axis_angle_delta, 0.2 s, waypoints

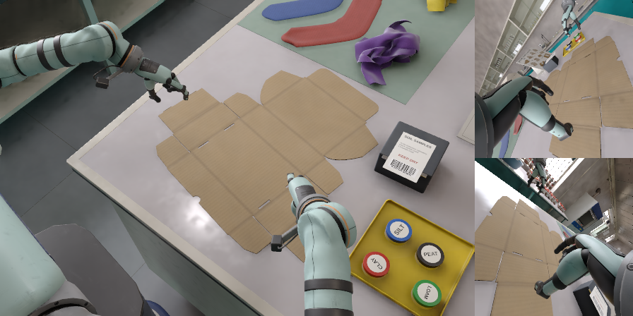R 506 -205 115, 14 20 -97, 58 78 25, 43, tips 13 1 102, 13 75 100, 5 37 63. L 518 192 116, 13 -21 -97, -53 81 -25, 42, tips 13 -1 102, 13 -75 100, 5 -36 63. Base. Camera 140 -480 924, 37 44 -82, 71 -70 -6

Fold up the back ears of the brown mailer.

right position: 4.1 -1.0 -1.8; rotation: 0.11 -0.18 -0.98 9.5; gripper: 3.0; thumb: 0.0 0.9 -1.1; index: 0.0 -0.6 -1.0; middle: 0.0 -0.1 0.0
left position: 4.8 0.3 -1.9; rotation: -0.13 -0.23 0.97 7.3; gripper: 3.0; thumb: 0.0 -0.9 -1.1; index: 0.0 0.6 -1.0; middle: 0.0 0.0 0.1
base: 0.0 0.0 0.0
